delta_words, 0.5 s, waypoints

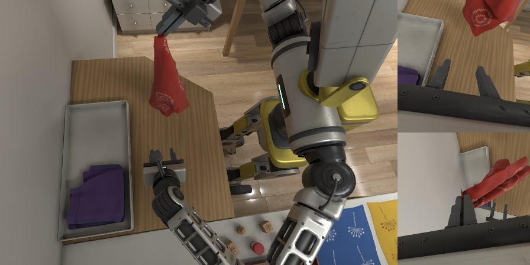R -46 379 368, -63 77 -8, 76 64 10, 3. L -60 667 155, -17 68 72, 99 10 14, 50. Base. Camera 1688, 8 94 32, 100 -8 0

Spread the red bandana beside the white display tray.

R away 1 tipaway 0 close 3 L right 16 down 3 away 1 tipaway 3 tipright 5 B500500500
